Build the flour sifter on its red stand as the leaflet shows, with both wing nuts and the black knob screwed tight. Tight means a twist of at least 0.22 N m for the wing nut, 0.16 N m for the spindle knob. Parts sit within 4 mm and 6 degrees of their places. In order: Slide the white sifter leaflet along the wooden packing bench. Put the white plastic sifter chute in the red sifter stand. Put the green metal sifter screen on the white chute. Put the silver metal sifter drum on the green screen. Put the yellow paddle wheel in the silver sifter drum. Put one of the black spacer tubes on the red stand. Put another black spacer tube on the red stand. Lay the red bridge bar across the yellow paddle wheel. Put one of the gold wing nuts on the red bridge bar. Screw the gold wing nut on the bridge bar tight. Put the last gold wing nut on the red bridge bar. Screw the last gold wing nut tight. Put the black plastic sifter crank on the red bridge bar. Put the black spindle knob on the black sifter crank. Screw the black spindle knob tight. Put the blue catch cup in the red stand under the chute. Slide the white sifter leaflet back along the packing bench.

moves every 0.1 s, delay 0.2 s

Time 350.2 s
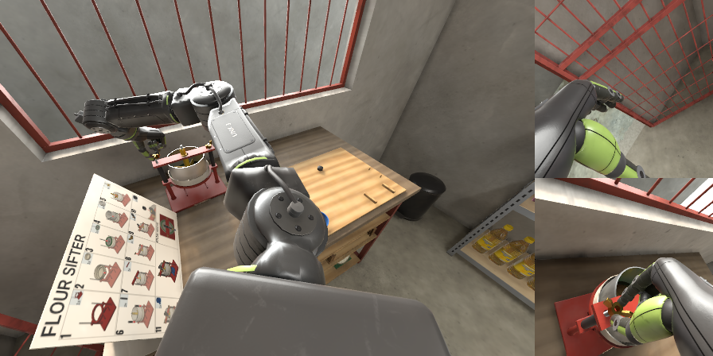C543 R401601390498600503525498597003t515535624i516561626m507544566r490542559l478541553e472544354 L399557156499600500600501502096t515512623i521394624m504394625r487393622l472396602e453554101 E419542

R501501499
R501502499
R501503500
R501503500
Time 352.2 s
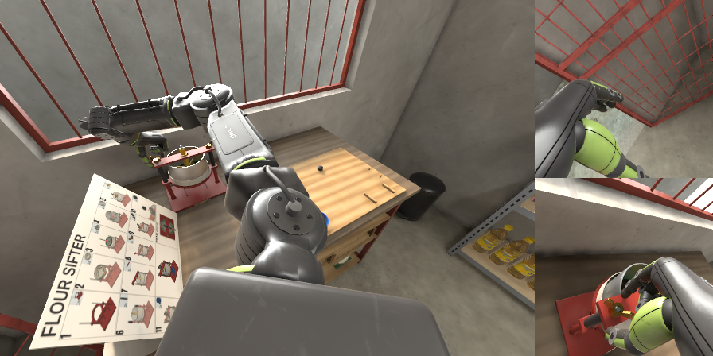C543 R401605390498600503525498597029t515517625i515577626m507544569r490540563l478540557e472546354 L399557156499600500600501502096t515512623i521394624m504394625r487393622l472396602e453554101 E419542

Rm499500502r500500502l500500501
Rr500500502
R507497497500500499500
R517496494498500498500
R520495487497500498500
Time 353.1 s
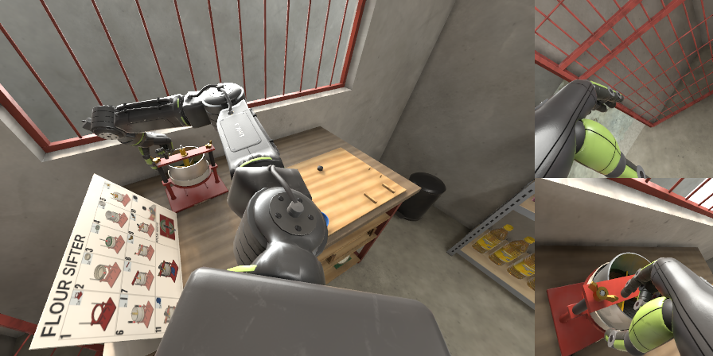C543 R407604383500600500525500597029t515516625i515577626m506544574r490540566l478539559e477545356 L399557156499600500600501502096t515512623i521394624m504394625r487393622l472396602e453554101 E419542

R473500492
R475499505
R483499514
R490498518
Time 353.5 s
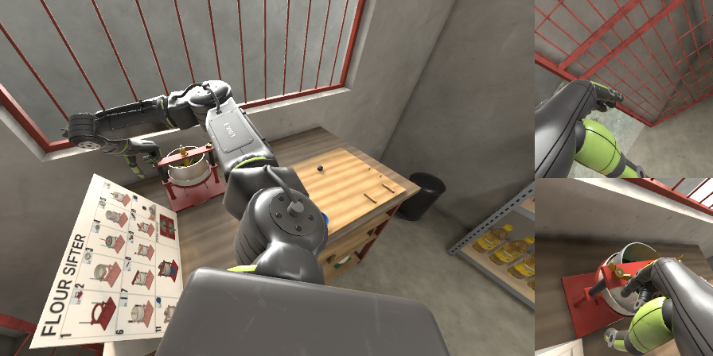C543 R398604376500600500525500597029t515516625i515577626m506544574r490540566l478539559e467544352 L398557156500600500600500502096t515512623i521394624m504394625r487393622l472396602e453554102 E419542

R495498518
R500499517
R506500517
R512500514i499504500
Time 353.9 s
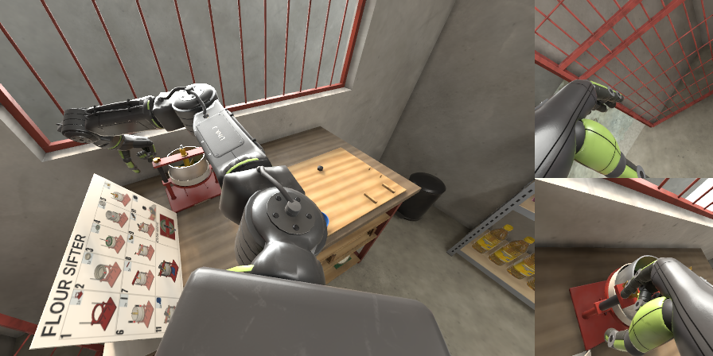C543 R394604384500600500525500597028t515516625i515575626m506544574r490540566l478539559e463545351 L399557156499600500600501502096t515512623i521394624m504394625r487393622l472396602e453554102 E419542

R517500509
R520500502i499505500
R519499495
R516498489e513496505
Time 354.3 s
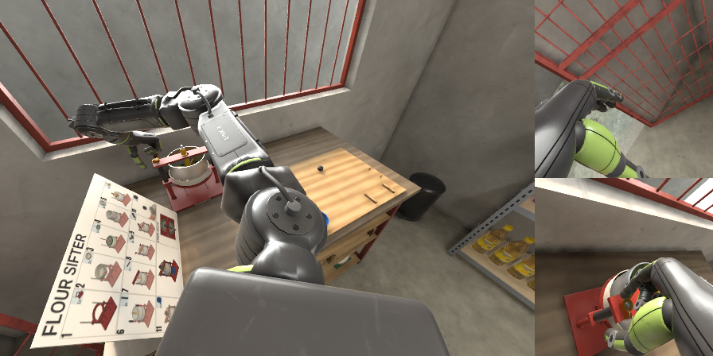C543 R399604388500600500525500597028t515516625i516576626m506544574r490540566l478539559e470545353 L399557156500600500600500502096t515512623i521394624m504394625r487393622l472396602e453554101 E419542

R510498484i499501499
R502499482i499499499
R494499482i500497500
R488499486i500497500
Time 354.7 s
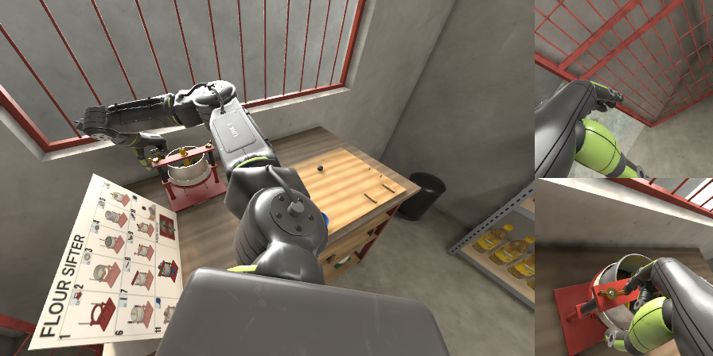C543 R403604383500600500525500597031t515516625i514581625m506544574r490540566l478539559e473544355 L399557156499600500600501502096t515512623i521394624m504394625r487393622l472396602e452554101 E419542

R485499492
R485499499i500498500
R486499505
R489499510
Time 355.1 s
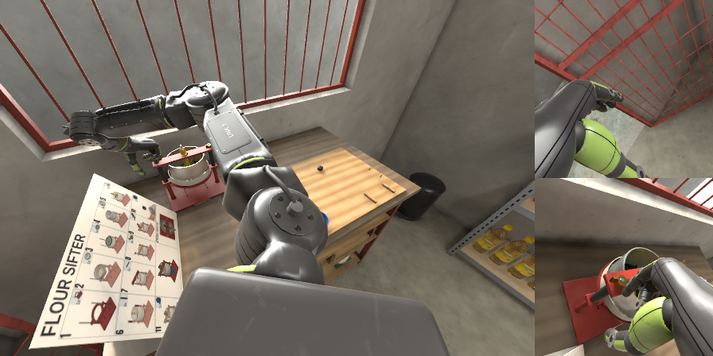C543 R398604379500600500525500597030t515516625i514578625m506544574r490540566l478539559e467544352 L398557156500600500600500502096t515512623i521394624m504394625r487393622l472396602e453554102 E419542

R494499514i501500500
R499499517
R505500518
R512500515
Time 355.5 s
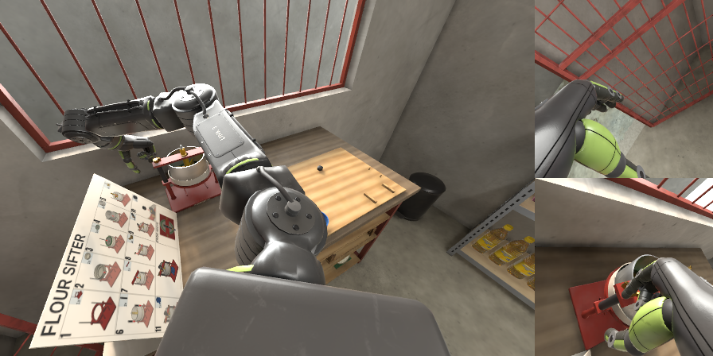C543 R394604383500600500525500597028t515516625i515575625m506543574r490540566l478539559e463545351 L399557156499600500600501502096t515512623i521394624m504394625r487393622l472396602e453554102 E419542

R518500510i500504501
R521499503
R520499496i499504501e518498508
R515499489e513497505
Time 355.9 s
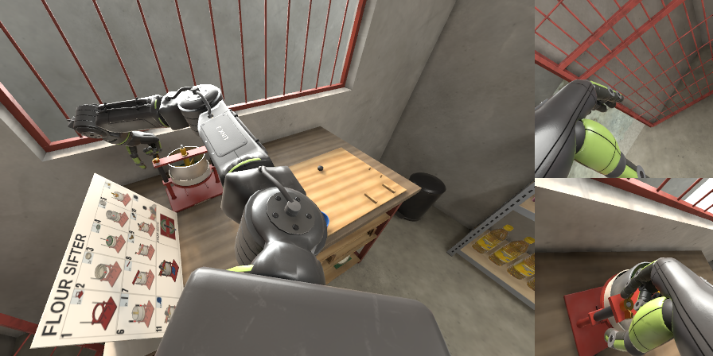C543 R399604388500600500525500597029t515516625i516576625m506544574r490540566l478539559e470545353 L399557156500600500600500502096t515512623i521394624m504394625r487393622l472396602e453553101 E419542

R509499484i499500500e506497502
R502499482
R494498483i500495499
R488498485i501494499
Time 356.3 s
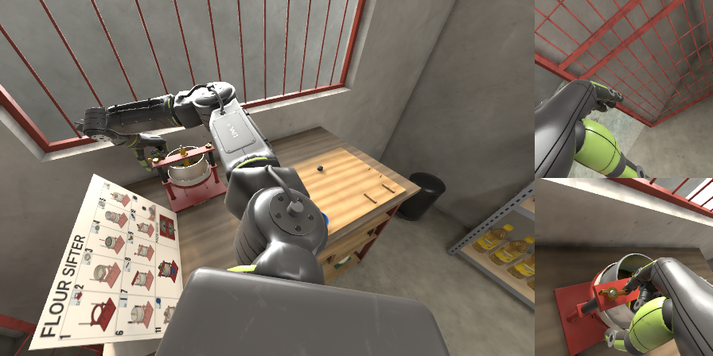C543 R403605384500600500525500597032t515516625i515582626m506544574r490540566l478539559e473544355 L399557156499600500600501502096t515512623i521394624m504394625r487393622l472396602e453554101 E419542

R484499491
R484499499
R486499505
R490499510
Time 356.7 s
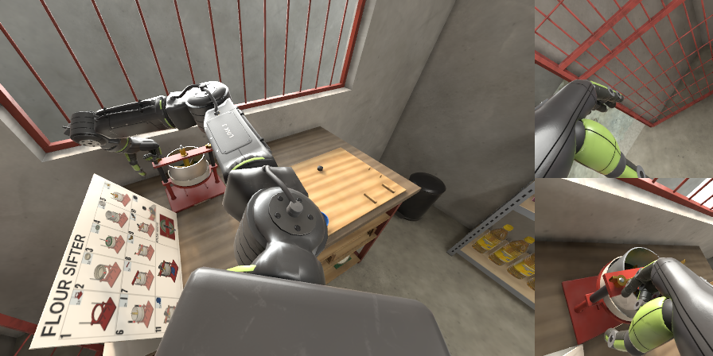C543 R399604379500600500525500597029t515516625i515577625m506544574r490540566l478539559e469544353 L398557156500600500600500502096t515512623i521394624m504394625r487393622l472396602e453554102 E419542

R494498514
R498499517i501501501
R505500518
R512501514i500505501
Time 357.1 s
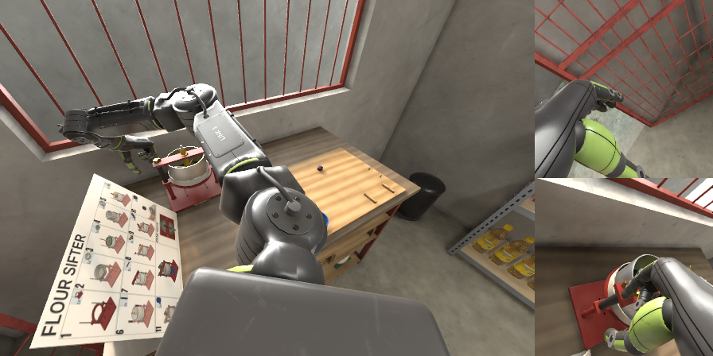C543 R394604383500600500525500597028t515516625i515574625m506544574r490540566l478539559e463545351 L399557156499600500600501502096t515512623i521394624m504394625r487393622l472396602e453554102 E419542

R517500510
R520499503i499505500
R520499496
R516499489i498503500e513496505
